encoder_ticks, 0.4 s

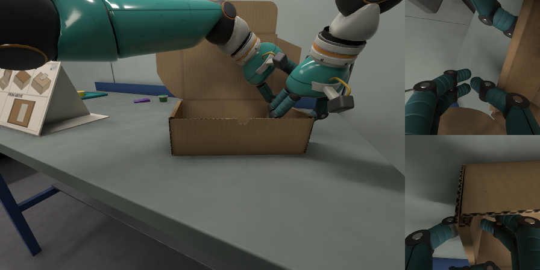R joints 79 60 -57 113 58 -81 -25, 547 -159 36, 45 5 -89, -9 100 1, 15, tips 0 -14 143, 12 19 144, -12 16 145. L joints 91 18 -49 57 89 -52 -34, 617 -185 93, 17 -78 -60, -14 58 -80, 0, tips 0 5 144, 12 -10 146, -12 -10 146. Torso joints 439. Base. Head 4 22. Camera 194 7 155, 93 6 -37, 6 -100 0
2949,2728,1398,3335,2708,1121,1758,15,0,-14,143,12,19,144,-12,16,145,3082,2248,1488,2697,3066,1451,1666,0,0,5,144,12,-10,146,-12,-10,146,439,0,0,2048,2088,2300

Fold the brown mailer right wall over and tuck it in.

2944,2723,1389,3322,2704,1124,1751,0,0,5,134,12,2,139,-12,-1,139,3082,2244,1489,2685,3068,1450,1656,18,0,25,149,12,-11,147,-12,-11,147,437,0,0,2048,2087,2299
